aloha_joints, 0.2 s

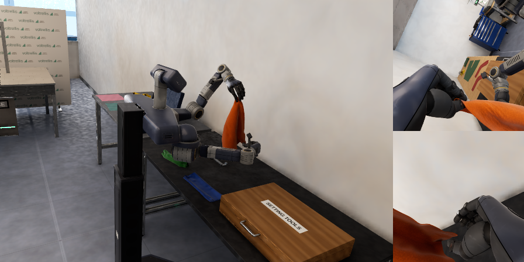R joints -52 68 88 97 14 -89 -2, 581 -7 1109, 13 98 -17, 99 -13 0, 32, tips 15 23 124, 21 71 125, 4 70 125, -13 71 122, -28 73 109. L joints 15 96 -16 50 102 -107 -66, 526 73 1353, 23 -55 -81, 41 80 -43, 0, tips 12 -39 125, 21 -48 125, 3 -49 126, -13 -47 122, -28 -49 110. Torso joints 598. Base. Camera -475 -1376 1799, 43 83 -35, 90 -43 8
[0.269, 1.674, -0.278, 0.864, 1.782, -1.875, -1.149, 0.00, 0.012, -0.039, 0.125, 0.021, -0.048, 0.125, 0.003, -0.049, 0.126, -0.013, -0.047, 0.122, -0.028, -0.049, 0.110, -0.909, 1.179, 1.540, 1.687, 0.249, -1.556, -0.029, 0.33, 0.015, 0.023, 0.124, 0.021, 0.071, 0.125, 0.004, 0.070, 0.125, -0.013, 0.071, 0.122, -0.028, 0.073, 0.109, 0.598, 0.000, 0.000, 0.000]

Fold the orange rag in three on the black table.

[0.269, 1.675, -0.278, 0.863, 1.782, -1.875, -1.149, 0.00, 0.017, -0.061, 0.116, 0.020, -0.038, 0.121, 0.005, -0.042, 0.122, -0.013, -0.047, 0.122, -0.028, -0.049, 0.110, -0.940, 1.184, 1.548, 1.672, 0.243, -1.516, -0.036, 0.34, 0.015, 0.023, 0.124, 0.021, 0.070, 0.125, 0.004, 0.071, 0.125, -0.013, 0.071, 0.122, -0.027, 0.073, 0.109, 0.597, 0.000, 0.000, 0.000]
